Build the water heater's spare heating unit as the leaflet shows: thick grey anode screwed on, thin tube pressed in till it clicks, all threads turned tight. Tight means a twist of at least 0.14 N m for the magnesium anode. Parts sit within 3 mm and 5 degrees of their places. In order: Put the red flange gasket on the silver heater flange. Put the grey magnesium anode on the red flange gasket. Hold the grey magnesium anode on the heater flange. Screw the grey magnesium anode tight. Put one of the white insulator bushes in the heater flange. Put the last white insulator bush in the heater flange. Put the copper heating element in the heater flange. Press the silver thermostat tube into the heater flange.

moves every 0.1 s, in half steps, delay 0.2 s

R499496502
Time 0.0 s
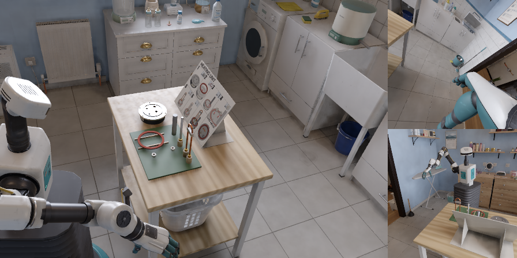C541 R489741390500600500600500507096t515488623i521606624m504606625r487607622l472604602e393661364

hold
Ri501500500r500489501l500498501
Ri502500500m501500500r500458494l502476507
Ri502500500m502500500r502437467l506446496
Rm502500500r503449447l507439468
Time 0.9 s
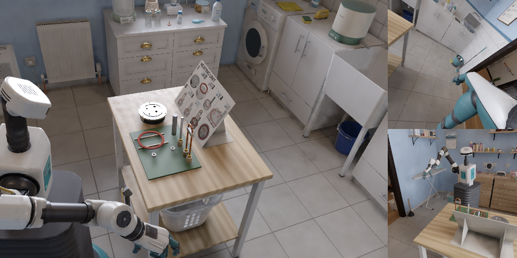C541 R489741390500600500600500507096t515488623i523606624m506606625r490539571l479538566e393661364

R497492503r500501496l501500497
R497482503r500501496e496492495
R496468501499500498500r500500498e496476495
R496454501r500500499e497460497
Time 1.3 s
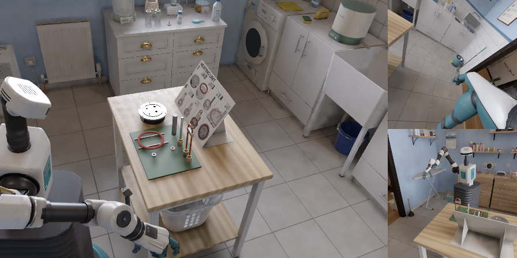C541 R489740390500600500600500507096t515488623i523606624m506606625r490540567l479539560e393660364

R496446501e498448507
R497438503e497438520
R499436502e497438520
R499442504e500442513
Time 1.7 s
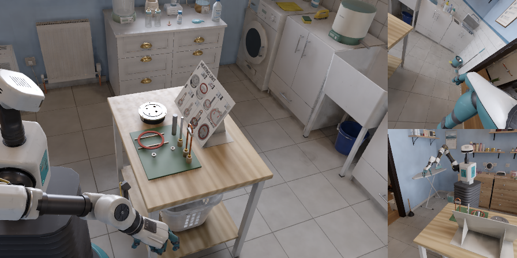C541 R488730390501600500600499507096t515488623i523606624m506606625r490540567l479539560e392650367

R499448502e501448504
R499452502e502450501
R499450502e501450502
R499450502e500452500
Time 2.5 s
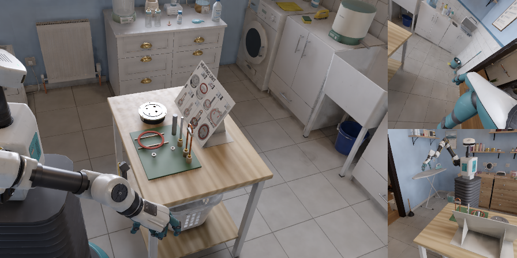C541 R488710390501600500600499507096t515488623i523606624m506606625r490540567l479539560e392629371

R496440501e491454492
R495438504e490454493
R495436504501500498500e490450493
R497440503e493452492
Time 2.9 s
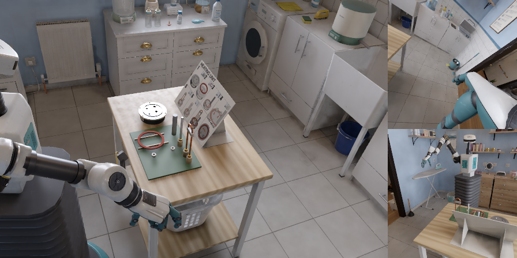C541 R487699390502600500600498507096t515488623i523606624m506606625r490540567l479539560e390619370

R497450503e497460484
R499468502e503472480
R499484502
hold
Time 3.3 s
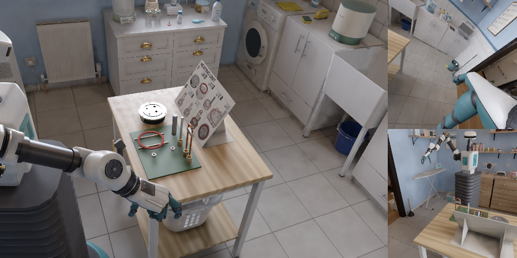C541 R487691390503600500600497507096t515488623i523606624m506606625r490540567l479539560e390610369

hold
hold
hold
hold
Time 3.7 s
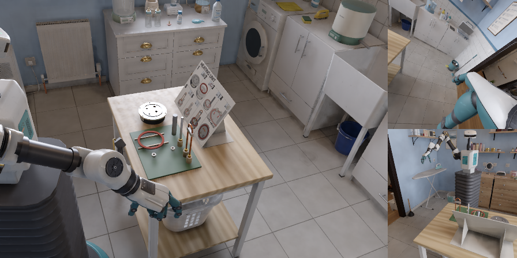C541 R487691390502600501600498507096t515488623i523606624m506606625r490540567l479539560e390610369

B500501502
B502503508
B504507517
B506511527
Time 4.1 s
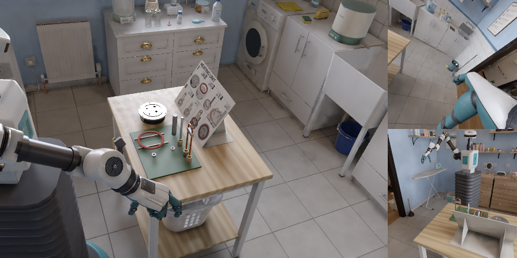C541 R488691391503600501600497508096t515488623i523606624m506606625r490540567l479539560e391610370

B509515536
B511518545
B513522554
B513526562
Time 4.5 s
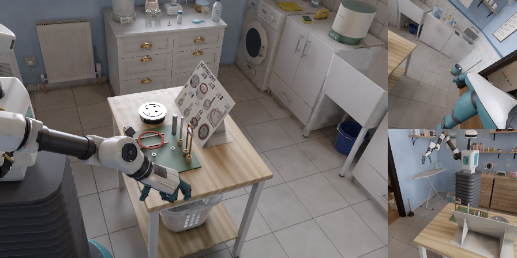C541 R496691410503600501598497517096t515488623i523606624m506606625r490540567l479539560e402609379

B515529570
B516531574
B517533579
B517534582
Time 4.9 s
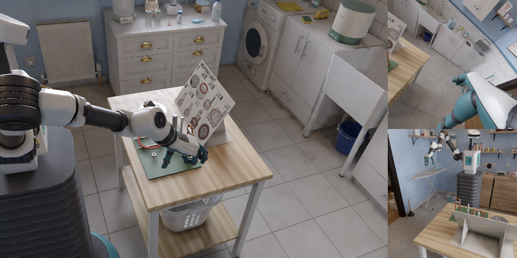C541 R508691448502600501593497536096t515488623i523606624m506606625r490540567l479539560e421609400

B518536586
B518536586
B519536587
B518535586
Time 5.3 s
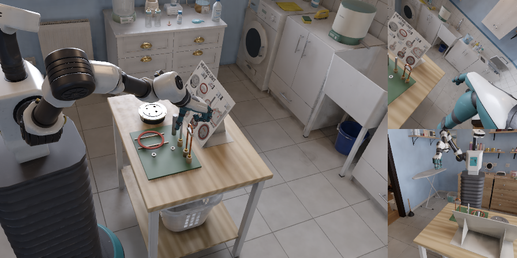C541 R511691505502600502580498560096t515488623i523606624m506606625r490540567l479539560e438609430

B518534582
B517534580
B516531574
B515528568
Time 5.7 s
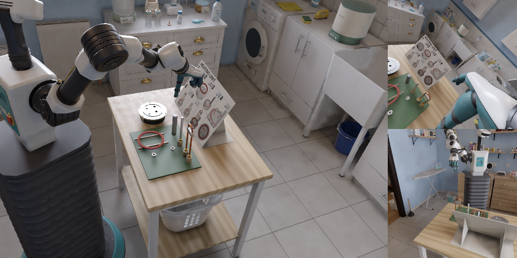C541 R503691547501600502566498575096t515488623i523606624m506606625r490540567l479539560e449609464

B514525562
B512522555
B510519546
B508515537
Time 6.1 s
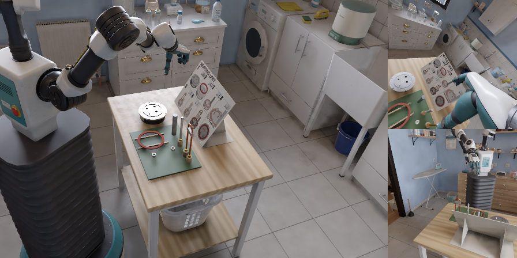C541 R489691583501600502552498586096t515488623i523606624m506606625r490540567l479539560e451610490

B506512528
B504507518
B502504508
hold
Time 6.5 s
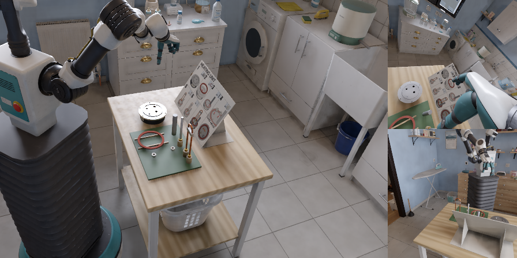C541 R480691599501600502544498590096t515488623i523606624m506606625r490540567l479539560e450610503

hold
hold
hold
hold
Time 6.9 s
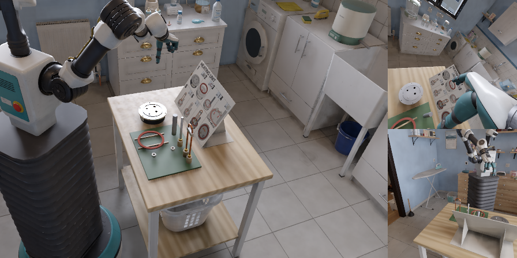C541 R480691598501600503544497590096t515488623i523606624m506606625r490540567l479539560e450610503

hold
hold
hold
hold
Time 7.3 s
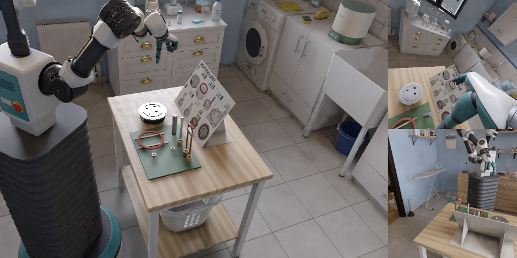C541 R480691599501600502544497590096t515488623i523606624m506606625r490540567l479539560e450610504

hold
R498500501
R499506498
R501514496499500502500
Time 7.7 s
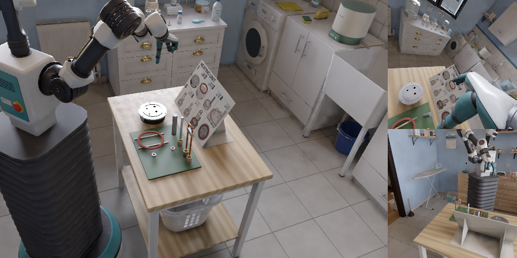C541 R480691598501600503544497590096t515488623i523606624m506606625r490540567l479539560e450610504

R502520493499498502500
R504524493497498503500
R504530491497498503500
R505534490497498505500
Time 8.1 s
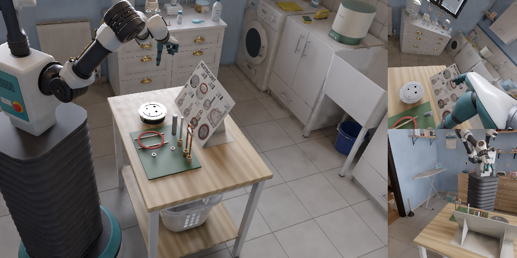C541 R481695597499600502543499590096t515488623i523606624m506606625r490540567l479539560e454613502

R505540488497498505500
R506546486497498505500
R506552484497498505500
R506556484499498504500
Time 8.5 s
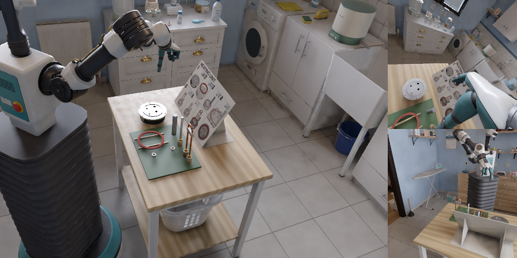C541 R482703595496600500542502591096t515488623i523606624m506606625r490540567l479539560e461620500

R505560482499500504500
R503564480500500506500
R500566479500500506500
R500568479500502506500
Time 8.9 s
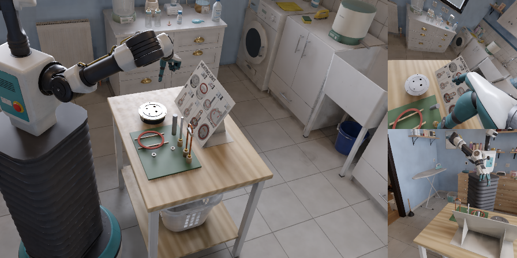C541 R484714591492600499541504591096t515488623i523606624m506606625r490540567l479539560e471633495

R498570478501502504500
R495574476501504504500
R493574475503504503500
R493576475504506505500
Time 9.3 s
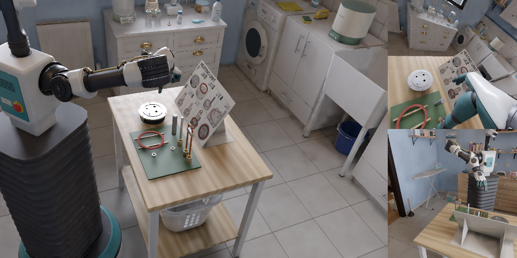C541 R484728587489599500542505591096t515488623i523606624m506606625r490540567l479539560e478650489

R490574474504508505500
R488574472503510503500
R483570471505512503500
R483568471505514503500
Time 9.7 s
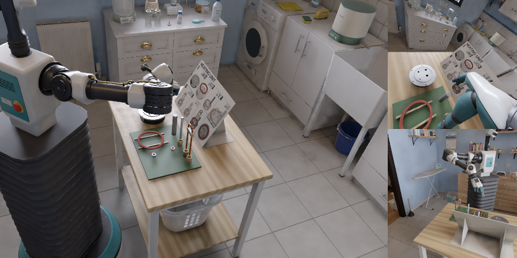C541 R482744581486599503547504588096t515488623i523606624m506606625r490540567l479539560e480670481

R481566470505516503500
R480564468504516501500
R478562469504518501500
R478558467504520501500e445604455
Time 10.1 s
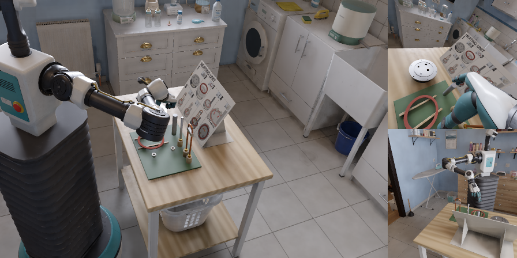C541 R479755576485599507555502584096t515488623i523606624m506606625r490540567l479539560e476691472

R478554467504522501500e440598457
R477550465504524501500e432590459
R479546464502524501500e431578464
R479542462500524500500
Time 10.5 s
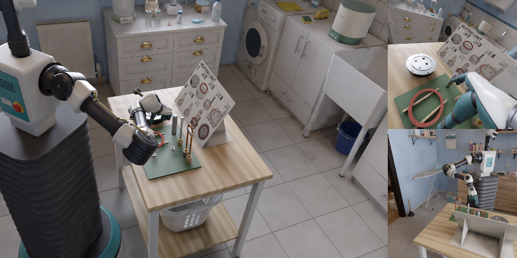C541 R476766569485598513566500575096t515488623i523606624m506606625r490540567l479539560e465710464

R479536464500524500500
R477534463500524500500
R479530464500522500500
R479528464499522498500
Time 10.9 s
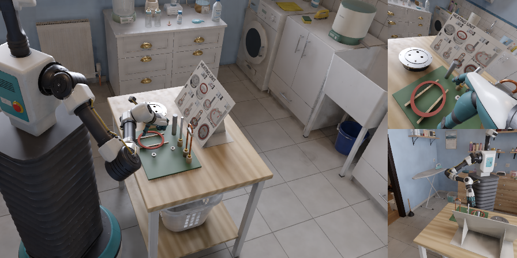C541 R472773562487598516577500564096t515488623i523606624m506606625r490540567l479539560e451723458

R480524468499522498500
R480520468498522499500
R483518470498520499500
R484514473498518499500
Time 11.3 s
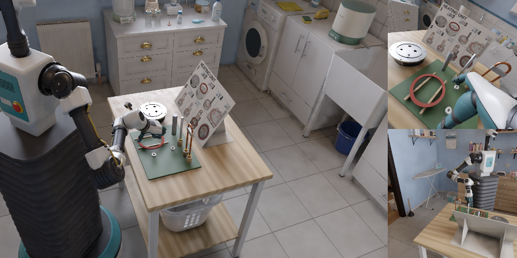C541 R469778555490598517585499552096t515488623i523606624m506606625r490540567l479539560e437731455

R487514477498516501500
R488510481498514501500
R489508484498510501500
R490504488498508499500
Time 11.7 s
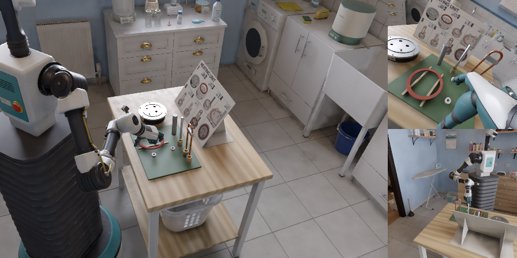C541 R466781549493598517591500542096t515488623i523606624m506606625r490540567l479539560e428735453

R491502492498506501500
R495500497
hold
hold
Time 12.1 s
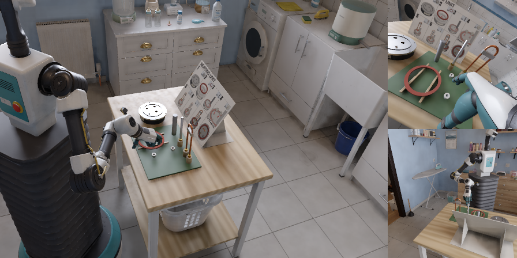C541 R465782548493598516592500539096t515488623i523606624m506606625r490540567l479539560e424736452

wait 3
R498496507
hold
hold
R497498503
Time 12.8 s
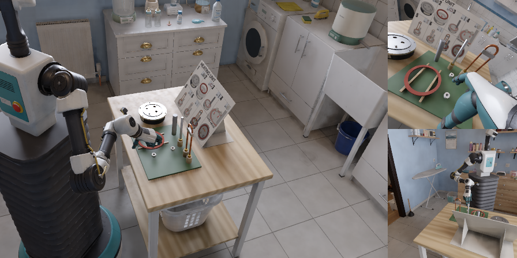C541 R465782548493598517592500539096t515488623i523606624m506606625r490540567l479539560e424736453

hold
Rt500503501i500496501m500496500
Rt500512501i500485501m500488500
Rm500488500
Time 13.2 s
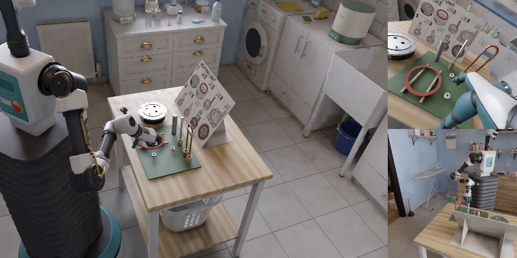C541 R465782548493598517592500539096t515488623i523605625m506606625r490540567l479539560e423736453

Rt500513500i501489500m500488500
Rt500511500i501489500m500488500
Rt500513500i500488500m500488500
Rt500514500i500489500m500488500
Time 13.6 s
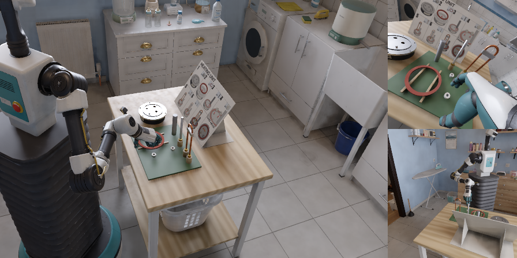C541 R465782548493598516592500539073t515502624i524589625m506592625r490540567l479539560e423736453

Rt500511500i500488500m500488500
Rt500510500i500488500m500488500
Rt500509500i500489500m500488500
Rt500509500i500494500m500495500
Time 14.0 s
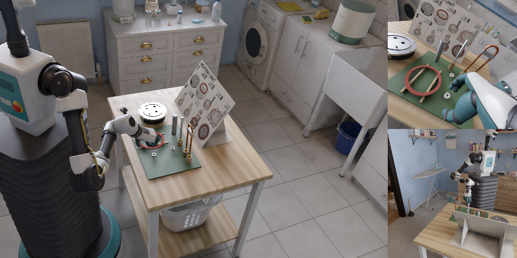C541 R465782548493598516592500539043t515517624i524574626m506576625r490540567l479539560e423736453

Rt500503500i500497500m500495500
Rt500503500
Ri500498499m500498499
Rt501508498i499495498m500496498r500501498l500501498
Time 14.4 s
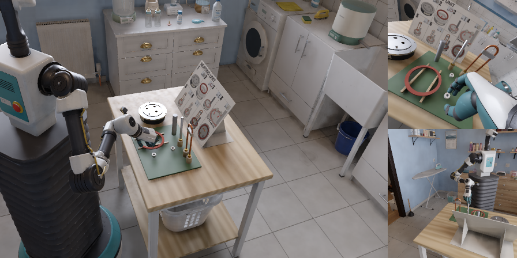C541 R465782548493598516592500539025t515526624i524565626m506566626r490540567l479539560e423736453

Rt500502500i500499500m500499500r500500499l500500499
Rt500505499i500498500m500497500r500500498l500500499
Rt500508498i500497499m500496499r500500497l500500497
Rt500499500i500502500m500501500r500500501l500500501
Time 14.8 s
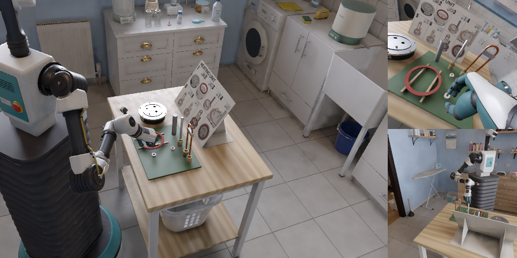C541 R465782548493598516592500539018t515530624i524563625m506564625r490540565l479539559e423736453

hold
Rr500500502l500500502
hold
R495498506501500498500
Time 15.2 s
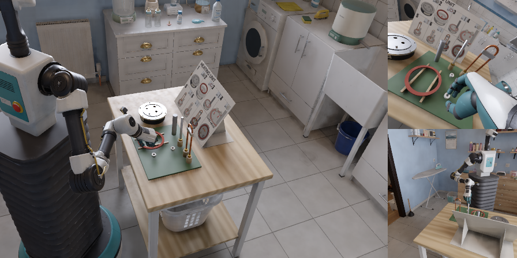C541 R465782548493598516592500539019t515530624i524564625m506564625r490540566l478539559e423736453

R489494512505498496500
R479500521513496494500
R470518532521492492500
R470538546523492493500
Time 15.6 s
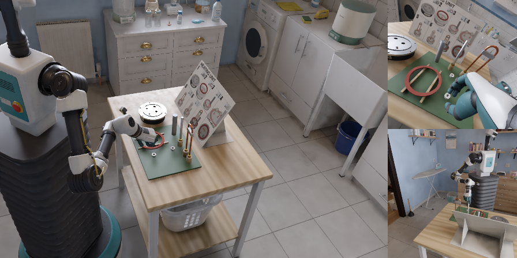C541 R464781549494598518592498540021t515529624i524565625m506565625r490540566l478539559e418739453

R483546570517494495500
R507536588
R537518598497504503500
R558504593488506510500
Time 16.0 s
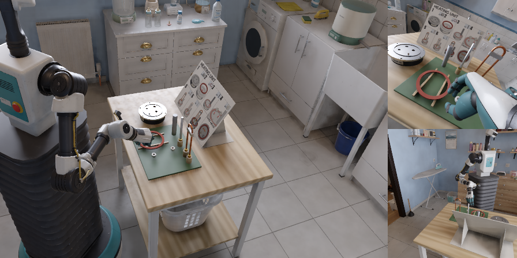C541 R460788559497595530590489543021t515529624i524565625m506565625r490540566l478539559e401750466

R571500588485506513500
R574504574486504510500
R570504563487504504500
R560506547487504498500
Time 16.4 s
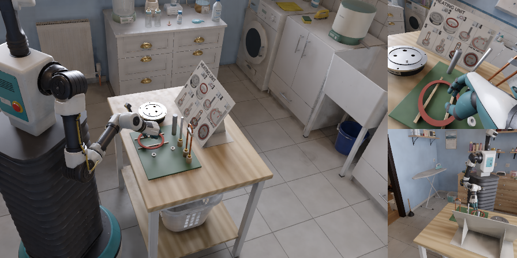C541 R471790575492597524591497540021t515529624i524565625m506565625r490540566l478539559e413757488

R543514533488502495500
R526520519493502496500
R511516509
hold
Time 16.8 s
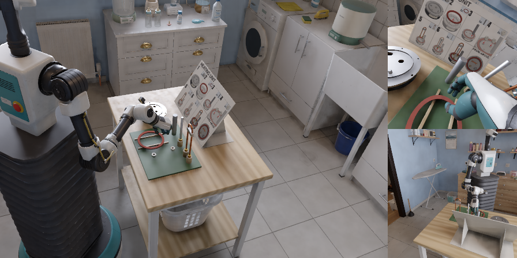C541 R482793584493598516592500539021t515529624i524565625m506565625r490540566l478539559e419758500

R498500501499500498500
hold
hold
hold
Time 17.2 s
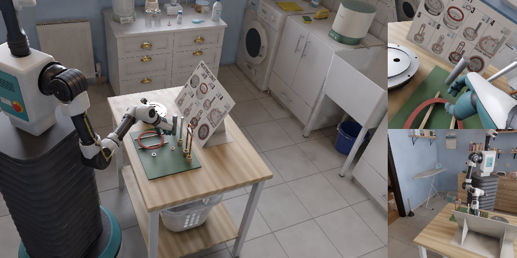C541 R483795584494599516592500538021t515529624i524565625m506565625r490540566l478539559e419758501

hold
hold
R498496499
hold
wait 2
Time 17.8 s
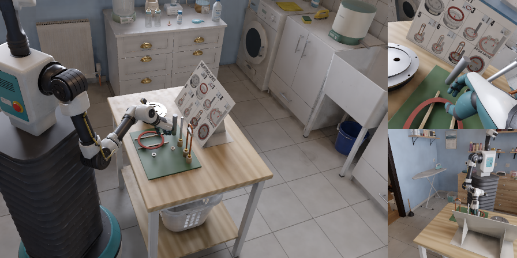C541 R483795584494599515592500538021t515529624i524565625m506565625r490540566l478539559e418758500

R499516498
R499534498501500502500
R497542497
R498530499
R498516499
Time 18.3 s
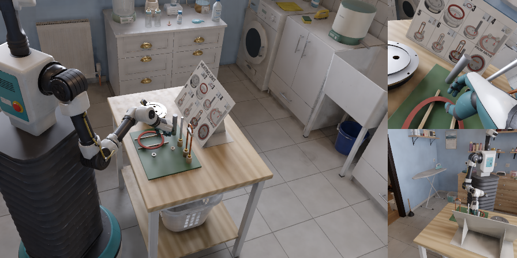C541 R483800583493598516592501538021t515529624i524565625m506565625r490540566l478539559e418758500

hold
hold
Rt500504501i500497501m500497501
hold
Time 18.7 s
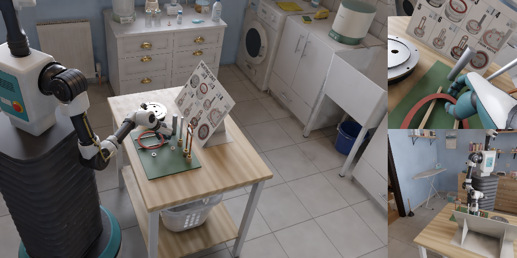C541 R483802583493598516592500538021t515529624i524565625m506565625r490540566l478539559e417758500

Rt500504500i500495500m500496500
Rt500506500i500493500m500495500
Ri500494500m500495500
Rt500505500i500494500
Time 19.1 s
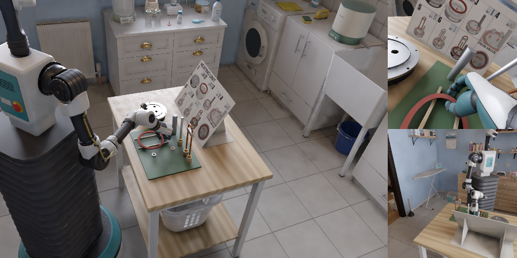C541 R483802583493598516592500538011t515534625i524560626m506561625r490540566l478539559e417758500

Rt500500499i500498499m500496500
Rm500498500
R498502501t501512496i499493497m500497498r500500499
Rt502523492i498489496m500494496r500500497l501500497
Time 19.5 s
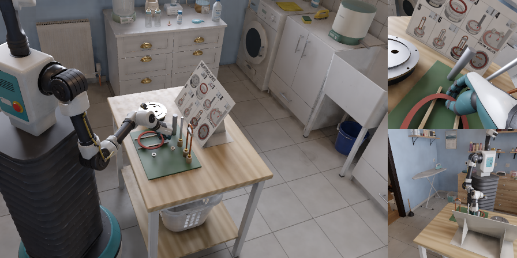C541 R483802583493598516592500538008t515534625i524557626m506557625r490540566l478539559e417758500

Rt503529489i497486495m499490495
Rr500500497
Rt502526489i496485494r500500497l501501498
Rl501501498
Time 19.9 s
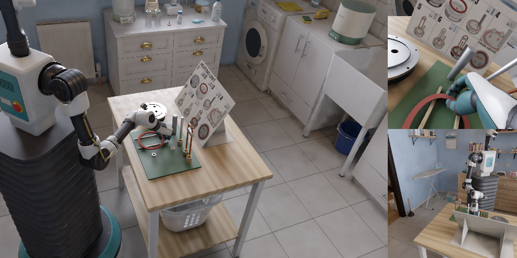C541 R483802583493598516592500538004t515538624i525556626m506557624r490540563l479539557e417758500

Rt503525489m500489495r500500497l500501498
hold
R496488499r500501497l500500498
R493466498
R476442505500494500500r500501498l500501498
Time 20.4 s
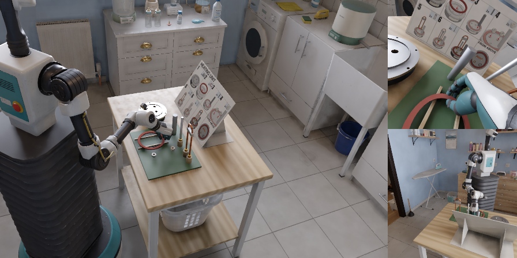C541 R483802583493598516592500538004t515538624i524556626m506557624r490540560l479540554e417758500

R451428518500486500500
R442432544500480500500r500501498
R456442577500476500500
R479454606500476500500
